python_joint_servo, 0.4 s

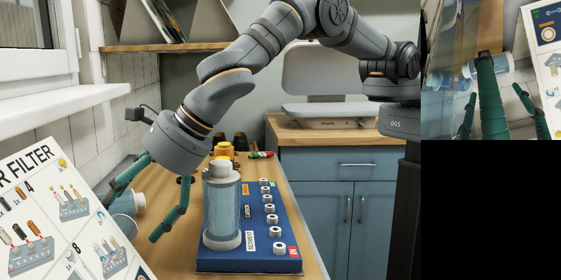R joints 8 -13 62 63 -56 38 -145, 846 -76 939, 51 -35 -79, 16 94 -31, 115. Torso joints 793. Base. Camera 982 476 1207, -48 -84 -24, -86 50 -3
arm.servo_j([0.133, -0.232, 1.081, 1.095, -0.981, 0.671, -2.533])
arm.gripper.move(0.115)
torso.move(0.793)
base.move(0.000, 0.000, 0.000)

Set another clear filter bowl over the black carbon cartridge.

arm.servo_j([0.101, -0.160, 1.250, 0.861, -0.917, 0.708, -2.653])
